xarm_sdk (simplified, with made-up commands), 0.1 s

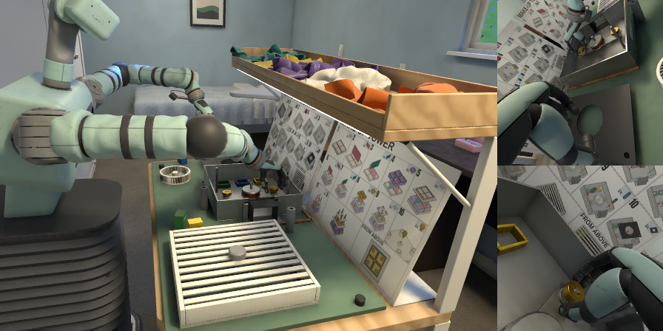R 661 -41 50, 19 2 -98, 97 15 19, 33, tips 12 17 105, 18 62 106, 3 62 105. L 499 285 146, 1 0 -100, -64 77 0, 19, tips 14 -17 90, 14 -61 92, 5 -36 62. Base. Camera 296 -978 521, 27 89 -37, 96 -27 4
right.set_servo_cartesian([660.5, -41.0, 50.2, 169.1, 0.5, 98.8])
right.set_gripper_position(343)
right.move_thumb(12.4, 16.8, 104.9)
right.move_index(18.1, 61.8, 105.7)
right.move_middle(3.3, 62.1, 105.4)
left.set_servo_cartesian([498.6, 284.6, 145.6, -179.8, 0.4, -140.2])
left.set_gripper_position(200)
left.move_thumb(13.7, -17.2, 90.3)
left.move_index(13.7, -61.3, 91.6)
left.move_middle(5.3, -36.4, 62.1)
base.move(0.0, 0.0, 0.0)

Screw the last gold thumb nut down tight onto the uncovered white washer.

right.set_servo_cartesian([658.4, -42.2, 48.6, 170.0, -0.1, 124.3])
right.set_gripper_position(365)
right.move_thumb(12.3, 15.0, 105.0)
right.move_index(18.1, 63.2, 105.7)
left.set_servo_cartesian([498.4, 284.8, 145.6, -179.8, 0.4, -140.2])
left.set_gripper_position(204)
left.move_thumb(13.8, -17.2, 90.3)
left.move_index(13.3, -61.3, 91.6)
left.move_middle(5.3, -36.5, 61.8)
base.move(0.0, 0.1, 0.0)
